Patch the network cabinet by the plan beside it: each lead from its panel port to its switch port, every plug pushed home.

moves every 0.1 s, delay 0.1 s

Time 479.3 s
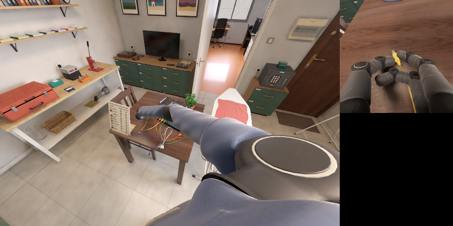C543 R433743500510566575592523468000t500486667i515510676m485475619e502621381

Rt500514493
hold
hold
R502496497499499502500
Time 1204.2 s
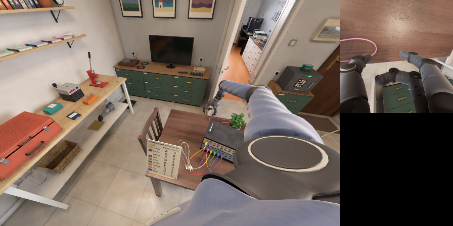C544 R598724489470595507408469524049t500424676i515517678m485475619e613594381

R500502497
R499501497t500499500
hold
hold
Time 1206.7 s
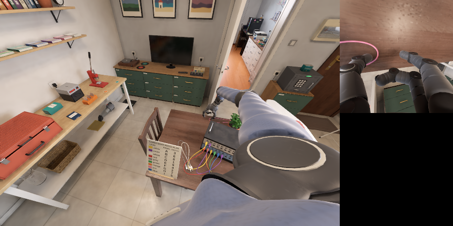C544 R598736489471595508408470524049t500424677i515517678m485475619e604601383

Rt500500499
Rt500499499
R499499495t500502500
R499500495t500500501
Rt500501501
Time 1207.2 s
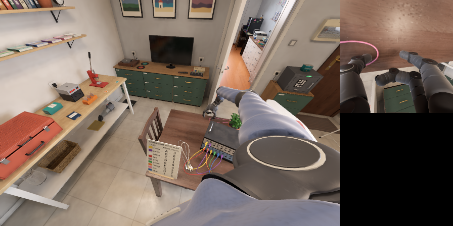C543 R598736489471595508408470524049t500424676i515517678m485475619e604601383

Rt500503500
Rt500498498
Rt500493497
Rt500490495
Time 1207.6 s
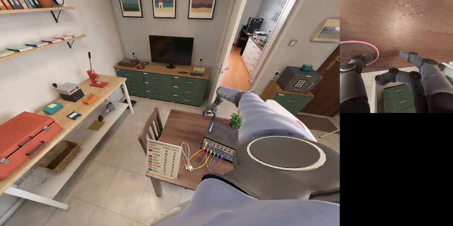C543 R598737489471595508408470524048t500425675i515517678m485475619e603601384

R499500495t500490495
R499501495t500498498
Rt500511503
Rt500521506
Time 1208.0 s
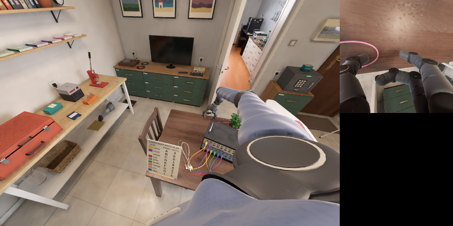C543 R598737489471595508408470525055t500418671i515517678m485475619e602602384

R498500495500500501500t500524506
Rt500523504
Rt500512501
R498498495t500497498
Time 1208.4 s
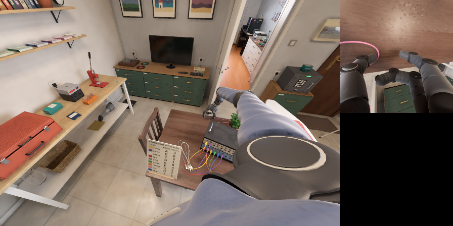C543 R598738489471595508408470525029t500444677i515517678m485475619e601602384

R496497495t500489497
R493497496t500483497
R488498497t500487499
R482498498t500487500
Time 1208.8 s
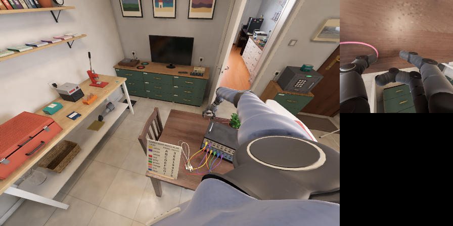C543 R597737489471595508408470524040t500433674i515517678m485475619e601602384

R477499498t500488500
R473500499
R471501500t500503501
R470501501
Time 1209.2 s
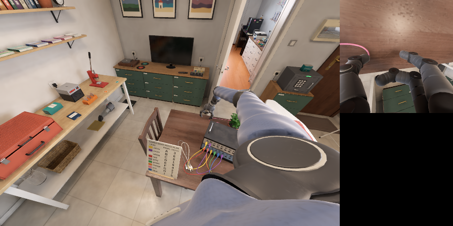C543 R588737490472596508407471525057t500416673i515517678m485475619e600601385

R471501501t500514504
R472500501t500518504
R471500501t500519504
R471500501
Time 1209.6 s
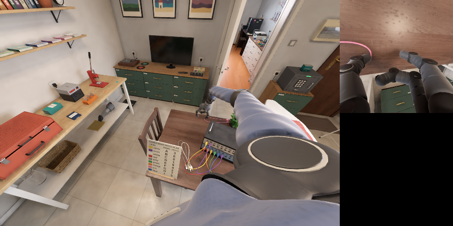C543 R578737492472596507407471525044t500430676i515517678m485475619e596602387

R472500501t500503500
R473499501t500490496
R472499500
R472499500t500489496
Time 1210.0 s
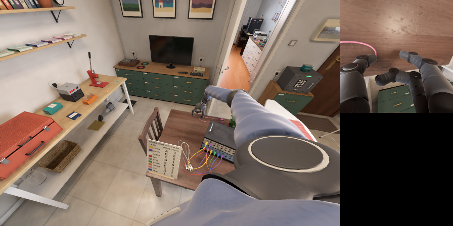C543 R567737493472596507408471525042t500431675i515517678m485475619e592603388

R473499499t500490495
R473499498t500494496
R473499496t500500499
R473498494t500511503
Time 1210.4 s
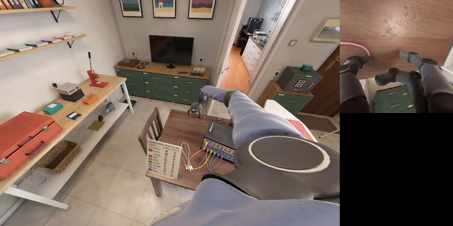C544 R556738494471595508408470525053t500420670i515517678m485475619e590604388

R474497492t500522505
R475498490t500524505
R477498489t500508503
R476498488t500493501
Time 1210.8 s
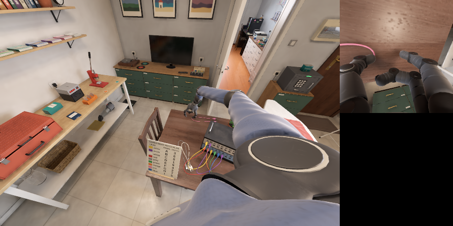C544 R545738491471595508408470525032t500441675i515517678m485475619e591604387

R477497488t500487500
R477498487t500489500
R477499486t500493500
R477500486e495503501
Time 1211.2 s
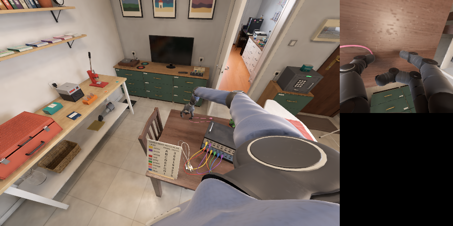C543 R536737487471595508408470524044t500429675i515517678m485475619e594605387

R477501485
R476501484
R477501482
R478501481t500503501
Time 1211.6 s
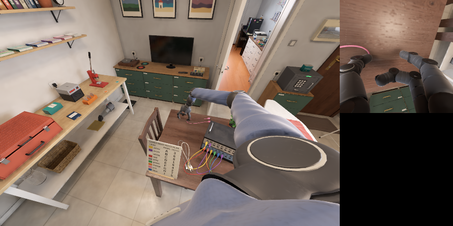C543 R527737481472596508407471524048t500425675i515517678m485475619e595604386

R480501480
R481501479t500502501
R482501478t500499501
R483501478t500498501
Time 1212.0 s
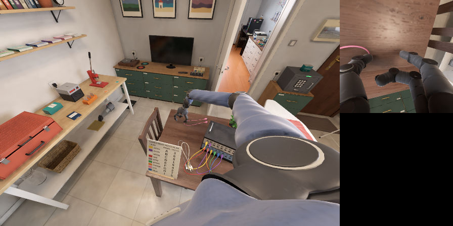C543 R519737474472596508407471524047t500426675i515517678m485475619e598605385

R485501477t500499501
R485502476t500501501
R484502475t500502500
R483502475
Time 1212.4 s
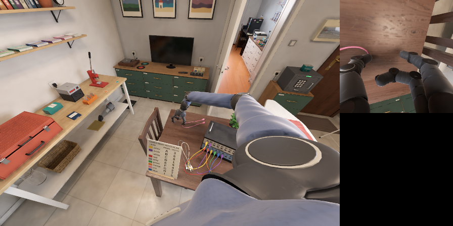C543 R513737465472596508407471524049t500424676i515517678m485475619e601606383

R484502476t500499501
R484501477t500499501e503503497
R484501476t500500501
R484502476500501502500
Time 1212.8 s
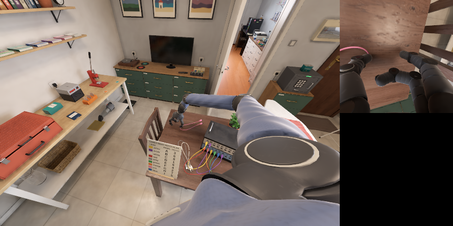C543 R506736456472596508407471524050t500423676i515517678m485475619e603606382

R485502476t500503500
R484502476
R484502476
R485502477t500499501
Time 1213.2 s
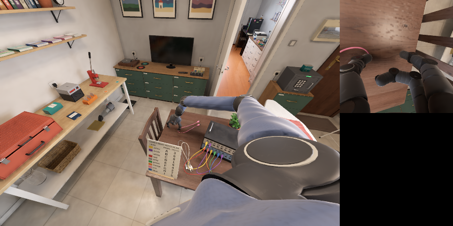C543 R500737447472596508407471524048t500425675i515517678m485475619e604608381

R486501479t500499501
R488501481t500500501
R491502485
R495501490t500502500
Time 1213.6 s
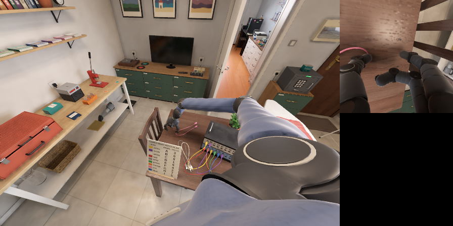C543 R495737440472596508407471524049t500424676i515517678m485475619e604609380

R499496496
R502490501t500499501
R503478504t500499501e506488502
R503471503
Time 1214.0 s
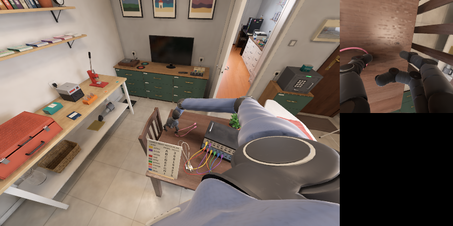C543 R495734439471595508408470525049t500424676i515517678m485475619e606607380

R501478501t500501500
hold
hold
R500499500
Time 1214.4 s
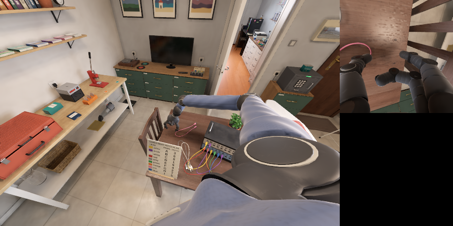C543 R495728440471595508408469525048t500425677i515517678m485475619e607604381

Rt500499500
hold
R500498499
R500498500t500501500
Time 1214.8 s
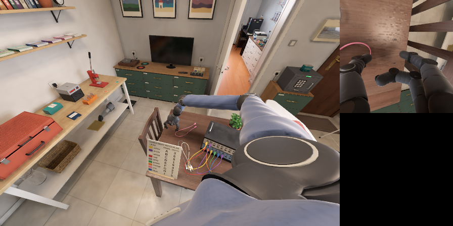C543 R496728440470595508408469525049t500424676i515517678m485475619e607604380

hold
hold
hold
Rt500502500
Rt500511502
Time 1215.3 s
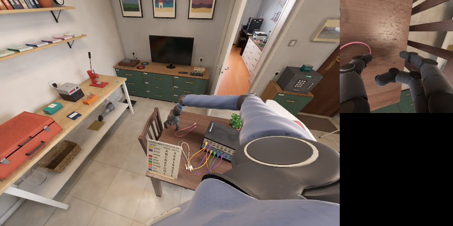C543 R496728440470595508408469525048t500425676i515517678m485475619e607604380

Rt500525505
Rt500525504
Rt500522502
hold
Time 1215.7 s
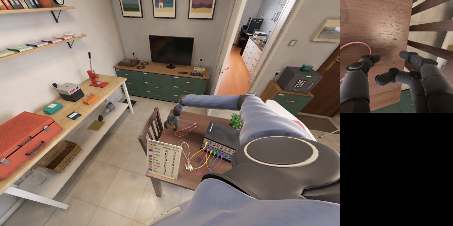C543 R496728440470595508408469525022t500452681i515517678m485475619e607604381

hold
Rt500504499
Rt500504499
Rt500504499
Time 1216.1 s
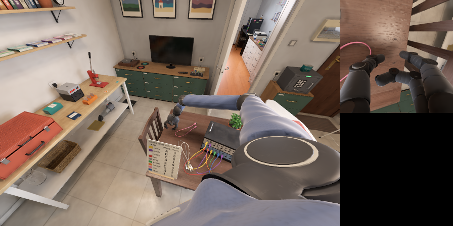C543 R496728440471595508408469525014t500459680i515517678m485475619e607604381

Rt500504499
Rt500504499
R501496499500499500500t500504499
R505483501501496499500t500503499
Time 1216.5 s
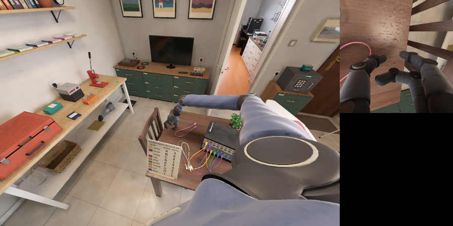C543 R496727440470595508408469524009t500464679i515517678m485475619e607604381

R511471504501493498500t500503498
R520475508501485495500t500503498
R527489509502477493500t500503498
R529499511502473493500t500503498
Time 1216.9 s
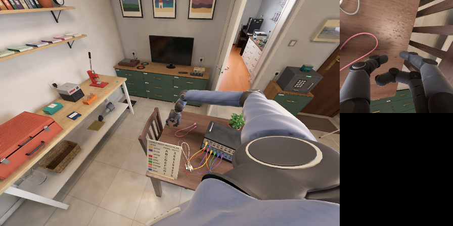C543 R504719444475597505403475504005t500468677i515517678m485475619e609598382

R530503512501473493500t500504498
R529503512500473493500t500504498
R529503511500473493500t500504498
R529503510500473494500t500504498
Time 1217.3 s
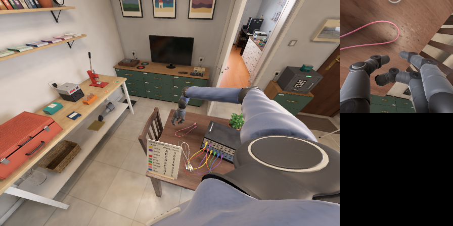C543 R517721449483599497408483465001t500473674i515517678m485475619e606595384

R529503510499472495500t500503498e484492511
R529503511499472495500t500503498e483492511
R529503512498472495500t500503498
R529504511497473496500t500503497
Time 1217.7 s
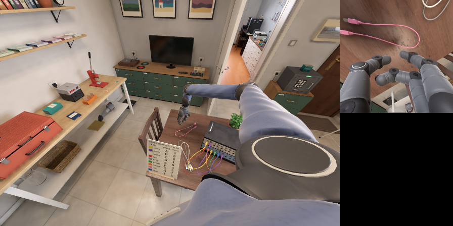C543 R529724454492599490429487431000t500477672i515517678m485475619e601591388

R529503511497473496500t500503497
R530503511497472497500
R530504511496472497500
R531504511495473497500
